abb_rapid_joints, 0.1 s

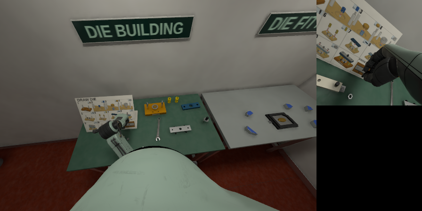R joints -38 2 127 -28 -98 34, 486 212 147, 5 0 -100, 99 -14 5, 3, tips 20 44 148, 31 66 150, 8 67 150, -14 51 67. Torso joints 723. Base. Head -6 52. Camera 105 -8 846, 61 -6 -79, -10 -99 0
MoveAbsJ [-37.9,2.2,127.1,-27.5,-97.9,34.4], vmax, fine, tool0;
g_MoveTo 3.2;
Set_thumb [19.5,44.3,148.4];
Set_index [31.2,66.3,149.9];
Set_middle [8.2,66.9,149.8];
Set_ring [-13.7,51.4,66.9];
Set_torso [722.7];
Set_base [0.0,0.0,0.0];
Set_head [-5.8,52.1];

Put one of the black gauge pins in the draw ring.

MoveAbsJ [-30.9,1.8,126.7,-26.7,-96.0,32.6], vmax, fine, tool0;
g_MoveTo 0.0;
Set_thumb [20.3,53.1,146.1];
Set_index [29.8,61.0,148.0];
Set_middle [7.9,62.1,147.8];
Set_ring [-13.6,51.0,67.6];
